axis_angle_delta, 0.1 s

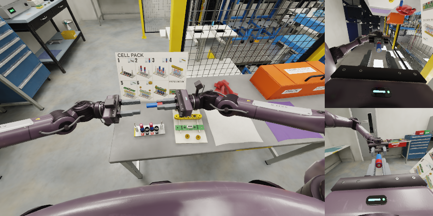R 436 -27 240, -1 100 0, 100 1 0, 17. L 435 64 240, 1 -100 0, 100 1 0, 41. Base. Head -6 53. Camera 129 -7 624, 60 -6 -80, -10 -100 0

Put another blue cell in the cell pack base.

right position: 0.0 0.0 0.0; gripper: 0.0
left position: 0.0 -0.9 0.0
base: 0.0 0.0 0.0
